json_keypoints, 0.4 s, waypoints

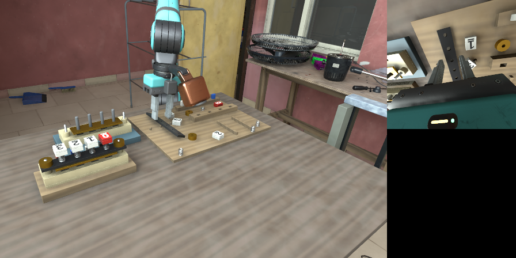R 465 -433 42, -2 -8 -100, 22 97 -9, 37. Camera 1017 -971 402, -55 69 -47, 77 64 5
{"arm": {"points": [466.8, -422.6, 162.0, 458.3, -460.4, 44.9, 470.8, -405.1, 40.0]}}

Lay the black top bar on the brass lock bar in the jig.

{"arm": {"points": [464.7, -413.0, 145.4, 454.6, -460.0, 31.8, 466.5, -405.1, 22.4]}}
